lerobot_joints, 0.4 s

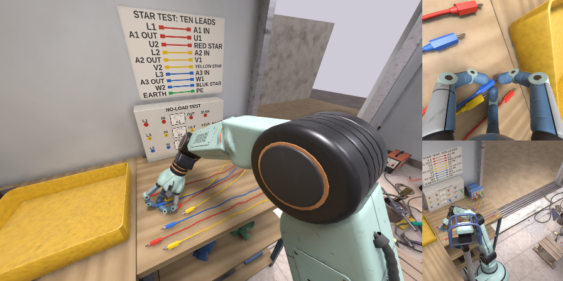R joints -9 11 97 40 65 -49, 458 222 859, -9 60 -79, 80 51 30, 19, tips 0 -17 132, 16 9 133, -15 10 133. Torso joints 40. Base. Head -24 30. Camera 99 173 1307, 79 -35 -51, -41 -91 0
{"j1.pos": -9.0, "j2.pos": 10.5, "j3.pos": 97.2, "j4.pos": 40.0, "j5.pos": 64.7, "j6.pos": -49.0, "grip.pos": 14, "thumb_x.pos": 0.0, "thumb_y.pos": -16.9, "thumb_z.pos": 132.2, "index_x.pos": 15.6, "index_y.pos": 9.2, "index_z.pos": 132.5, "middle_x.pos": -14.9, "middle_y.pos": 10.0, "middle_z.pos": 132.8, "t1.pos": 40.2, "forward.pos": 0.0, "left.pos": 0.0, "turn_left.pos": 0.0, "pan.pos": -24.1, "tilt.pos": 30.5}

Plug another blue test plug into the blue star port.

{"j1.pos": -8.8, "j2.pos": 10.8, "j3.pos": 97.6, "j4.pos": 40.5, "j5.pos": 64.3, "j6.pos": -50.0, "grip.pos": 5, "thumb_x.pos": 0.0, "thumb_y.pos": -12.6, "thumb_z.pos": 133.1, "index_x.pos": 9.0, "index_y.pos": 5.3, "index_z.pos": 133.0, "middle_x.pos": -12.2, "middle_y.pos": 7.5, "middle_z.pos": 132.7, "t1.pos": 40.1, "forward.pos": 0.1, "left.pos": 0.0, "turn_left.pos": 0.0, "pan.pos": -24.0, "tilt.pos": 30.5}
